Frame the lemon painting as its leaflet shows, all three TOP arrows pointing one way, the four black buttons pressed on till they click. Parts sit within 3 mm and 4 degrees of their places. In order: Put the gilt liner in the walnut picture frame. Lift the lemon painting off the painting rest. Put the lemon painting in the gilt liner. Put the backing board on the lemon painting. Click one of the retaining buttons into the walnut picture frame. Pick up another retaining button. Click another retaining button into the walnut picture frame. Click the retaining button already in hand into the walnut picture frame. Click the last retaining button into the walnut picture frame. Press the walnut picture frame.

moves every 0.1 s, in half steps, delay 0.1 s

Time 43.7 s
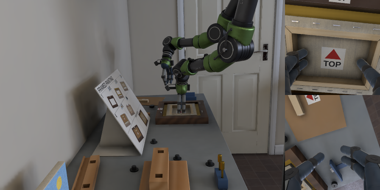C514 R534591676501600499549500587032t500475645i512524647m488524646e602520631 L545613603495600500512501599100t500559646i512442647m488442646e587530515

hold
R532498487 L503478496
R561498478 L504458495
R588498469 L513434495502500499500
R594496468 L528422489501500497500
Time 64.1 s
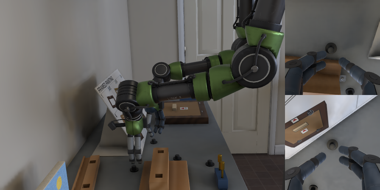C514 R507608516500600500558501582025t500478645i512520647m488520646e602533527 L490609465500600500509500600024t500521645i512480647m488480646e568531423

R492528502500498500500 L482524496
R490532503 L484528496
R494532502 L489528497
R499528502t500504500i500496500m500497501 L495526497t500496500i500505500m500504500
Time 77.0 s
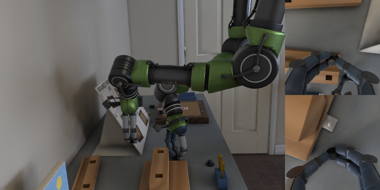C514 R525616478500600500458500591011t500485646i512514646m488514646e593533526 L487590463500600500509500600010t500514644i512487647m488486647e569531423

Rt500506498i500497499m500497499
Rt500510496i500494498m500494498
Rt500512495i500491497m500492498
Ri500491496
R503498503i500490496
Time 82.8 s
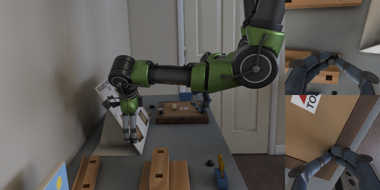C514 R567608582506600503591493541002t500490644i512506644m488513646e603531508 L487590463500600500509500600010t500514644i512487647m488486647e569531423

R502496499t500515493m500487495
Ri500495498
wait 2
Rt500507497i500497499m500493498
Rt500499500i500499500m500499500
Rt500498500i500501500m500501500
Rt500497500i500503500m500502500
Rt500497500i500504500m500503500
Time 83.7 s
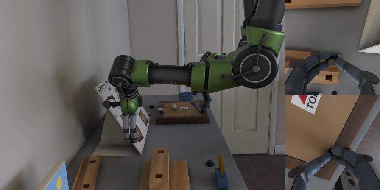C514 R567608582506600503591493541006t500488644i512507645m488515647e603531508 L487590464500600500509500600010t500514644i512487647m488486647e569531423

Rt500493500i500510500m500507499
Rt500493501i500512501m500508500
Rt500494501i500513501m500506500
Ri500506502m500501501
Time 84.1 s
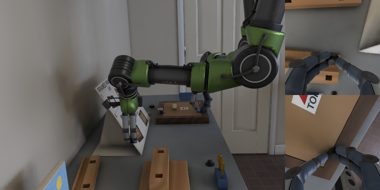C514 R567608582506600503591493542021t500481645i512517645m488521646e603531508 L487590464500600500509500600010t500514644i512487647m488486647e569531423

Ri500502501m500498500
Rt500499500m500498500
R502498499i500499500
R499490498500498500500
R497476497
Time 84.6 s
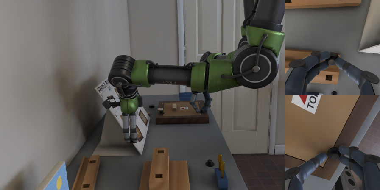C514 R567608582506600503591493542025t500479645i512521647m488521647e603531507 L487590464500600500509500600010t500514644i512487647m488486647e569531423

R484456488500490500500
R469440477500480500500
R444432461498466501500
R419436443498452499500
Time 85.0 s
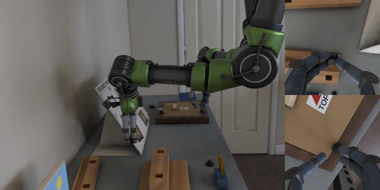C514 R563600580506600504587493548025t500479645i512521647m488521647e605530507 L487590464500600500509500600010t500514644i512487647m488486647e569531423

R401450423496440499500
R391466407496430499500
R395482391496424499500
R402492379494420500500
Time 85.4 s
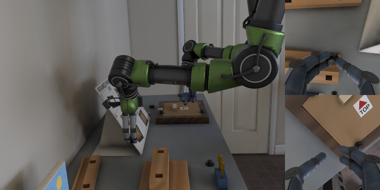C514 R546592567506600505565492576025t500479645i512521647m488521646e610531511 L487590463500600500509500600010t500514644i512487647m488486647e569531423

R419498364494420500500
R435498354494422500500
R457500346494422500500
R479500340494424500500
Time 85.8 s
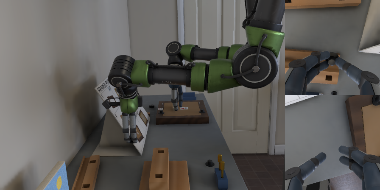C514 R532592544506600506524493597025t500479645i512521647m488521646e611532520 L487590464500600500509500600010t500514644i512487647m488486647e569531423

R499500339494426500500
R517500338494426500500
R534500340492428500500
R548500343492428500500
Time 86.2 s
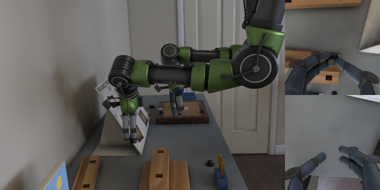C514 R532591517504600506480495598025t500479645i512521647m488521646e612532526 L487590463500600500509500600010t500514644i512487647m488486647e569531423

R557502346492430500500
R564504351492432500500
R568518358492438500500
R567536369492444500500
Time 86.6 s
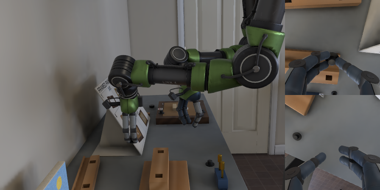C514 R541592491502600504442498582025t500479645i512521647m488521646e612532532 L487590463500600500509500600010t500514644i512487647m488486647e569531423

R559556387494452500500
R548570407494460502500
R536572431494472502500
R525562454496482501500
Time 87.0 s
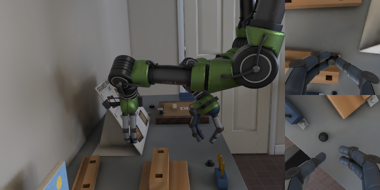C514 R550601472500600502422499562025t500479645i512521647m488521646e606532533 L487590463500600500509500600010t500514644i512487647m488486647e569531423

R516542473496490499500
hold
hold
hold
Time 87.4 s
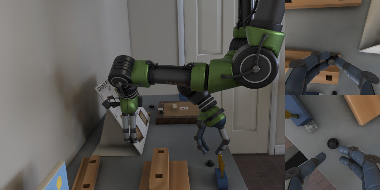C514 R553608467500600500418500557025t500479645i512521647m488521646e602533532 L487590463500600500509500600010t500514644i512487647m488486647e569531423

hold
R499510496
R496520493501500502500
R493530489
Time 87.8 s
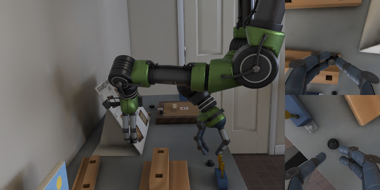C514 R553609467500600500418500558025t500479645i512521647m488521646e602533532 L487590463500600500509500600010t500514644i512487647m488486647e569531423

R493532489
R496532493
R499526496t500504500i500496500m500496500
R501520498t500507500i500493500m500493500
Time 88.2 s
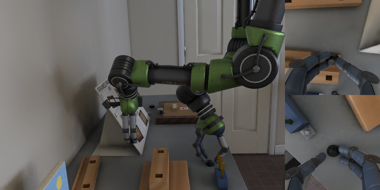C514 R551615466500600500418500558025t500479645i512521647m488521646e600533530 L487590463500600500509500600010t500514644i512487647m488486647e569531423

R502512499t500503499i500497499m500497499
Rt500502500i500497500m500498500
Rt500504500i500495500m500495500
Rt500503501i500496501m500496501
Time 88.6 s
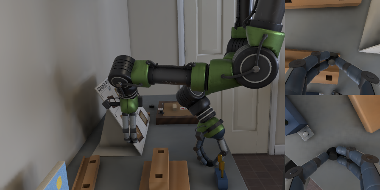C514 R551617465500600500418500557015t500483645i512516646m488516646e599533529 L487590463500600500509500600010t500514644i512487647m488486647e569531423

Rt500504500i500495500m500495500
Rt500502499i500497499m500498499
Rt500507497i500494497m500495497
Rt500511495i500491496m500491496
hold
Ri500491496
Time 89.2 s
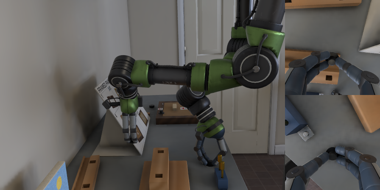C514 R551617465500600500418500557011t500486645i512514647m488514647e599533529 L487590463500600500509500600010t500514644i512487647m488486647e569531423

R502498501 L505498503500502500500
R504480501 L515498517500508500500
R505454503498504501500 L526498535500516500500
R510424508498508501500 L533498545500522500500
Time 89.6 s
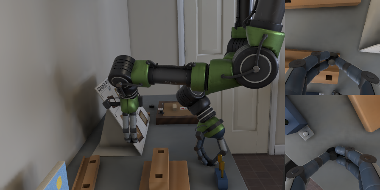C514 R551616466500600500418499557011t500487644i512514647m488515647e599533529 L488590464500600500510500599010t500514644i512487647m488486647e569531423

R517406516500514500500 L533498545500522500500
R522400521500518500500 L529498538500520500500
R525406524499522498500 L523498531502514499500
R522424521499520498500 L515500519502508499500
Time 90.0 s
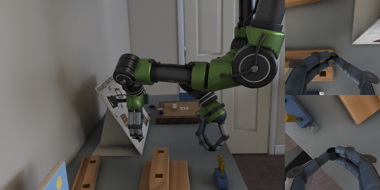C514 R553602468499600500422500563010t500487644i512514647m488515647e605532534 L493590471500600499522501597010t500514644i512487647m488486647e569531424

R519446518499516498500
R511470510500510500500 L502500501
hold
hold
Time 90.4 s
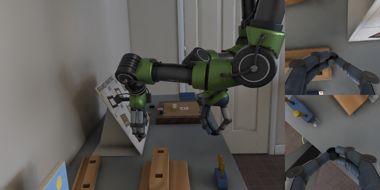C514 R557591471500600499429501570010t500487644i512514647m488515647e611531538 L494590474500600500526500597010t500514644i512487647m488486647e570531425

hold
hold
B500497500
B499491500
B498484500
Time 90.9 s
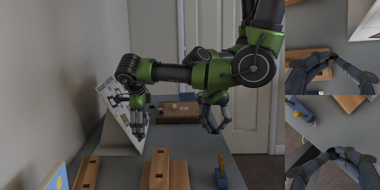C514 R557591471500600499430501571010t500487644i512514647m488515647e611531539 L494590474500600500526500597010t500514644i512487647m488486647e570531425

R503498505500500500500 B497477500
B497470501
B496464501
B496458501
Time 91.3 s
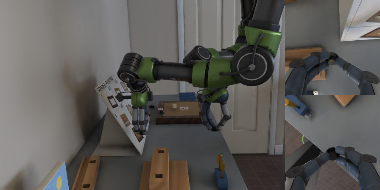C514 R558591479500600500429500571010t500487644i512514647m488515647e613531548 L496590482500600501526499597010t500514644i512487647m488486647e571531434

B495453500
B494448500
B494444501
B494440501
